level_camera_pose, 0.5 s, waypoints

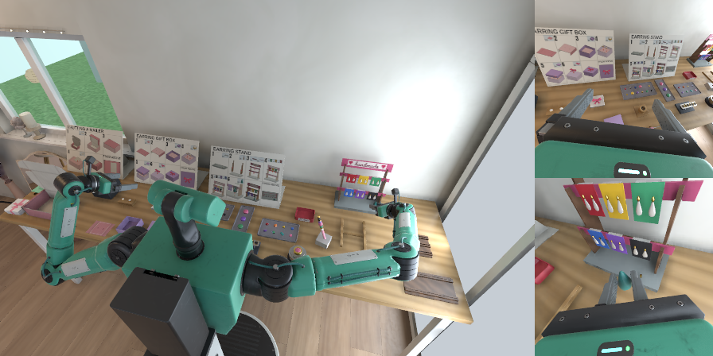R 528 998 939, -28 56 78, 94 1 33, 25. L -606 728 842, 47 53 70, 83 0 -56, 110. Base. Camera 1096, -1 65 76, 100 2 0
R632749485472556578594501533025 L349682460547553570583500444110 B500500500

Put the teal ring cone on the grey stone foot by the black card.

R638760496476556579596501529021 L349682460548552571583500444110
